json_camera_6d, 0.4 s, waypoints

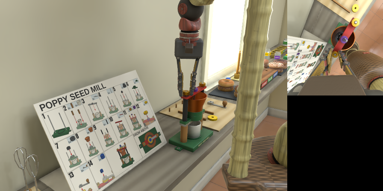R 151 -21 976, 1 93 37, 100 3 -9, 22. Base. Camera 564, -1 -93 -36
{"arm": {"position": [0.151, -0.021, 0.976], "rotation": [0.094, -0.373, 0.923, 0.996, 0.028, -0.090], "gripper": 0.022}, "base": [0.000, 0.000, 0.000]}

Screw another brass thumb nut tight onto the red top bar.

{"arm": {"position": [0.152, -0.021, 0.973], "rotation": [0.858, -0.198, 0.474, 0.514, 0.313, -0.799], "gripper": 0.013}, "base": [0.000, 0.000, 0.000]}
